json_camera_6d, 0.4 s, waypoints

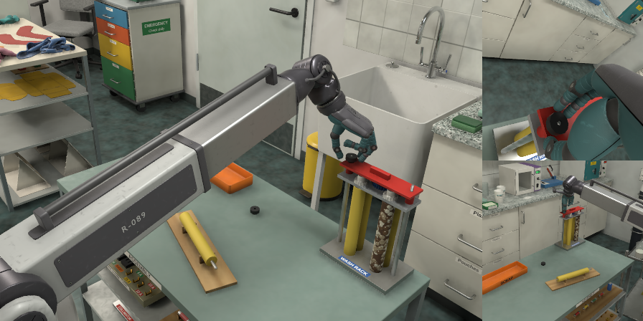R 259 -14 1144, -2 86 50, 99 7 -8, 34, tips 15 23 122, 23 71 123, 6 72 123, -8 31 76, -18 31 67. Base. Camera 818, 2 -87 -49
{"arm": {"position": [0.259, -0.014, 1.144], "rotation": [0.107, -0.500, 0.859, 0.994, 0.072, -0.083], "gripper": 0.034, "thumb": [0.015, 0.023, 0.122], "index": [0.023, 0.071, 0.123], "middle": [0.006, 0.072, 0.123], "ring": [-0.008, 0.031, 0.076], "little": [-0.018, 0.031, 0.067]}, "base": [0.000, 0.000, 0.000]}

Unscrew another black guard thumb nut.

{"arm": {"position": [0.260, -0.014, 1.144], "rotation": [0.798, -0.289, 0.529, 0.602, 0.403, -0.689], "gripper": 0.034, "thumb": [0.015, 0.023, 0.122], "index": [0.024, 0.072, 0.123], "middle": [0.006, 0.072, 0.123], "ring": [-0.008, 0.031, 0.078], "little": [-0.018, 0.032, 0.071]}, "base": [0.000, 0.000, 0.000]}
